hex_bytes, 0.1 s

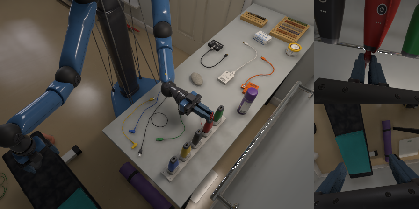R -483 786 277, 0 100 0, 69 0 72, 94. L 180 745 441, 72 -7 -69, 69 0 72, 14. Camera 900, -4 83 56, 100 4 0

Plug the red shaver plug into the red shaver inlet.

7FF8018008008008000007FA803808800800800FFF
